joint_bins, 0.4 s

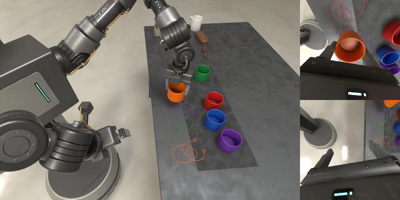R joints 121 2 -101 90 -45 41 -132, 442 118 210, -22 43 -88, 52 81 27, 110. L joints -25 133 6 110 -53 28 59, 433 507 115, 0 0 -100, 96 30 0, 80. Torso joints 643. Camera 685 32 679, -42 48 -77, 76 65 -1

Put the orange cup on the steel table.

89 130 144 136 148 82 172 255 104 136 175 156 123 114 121 166 128
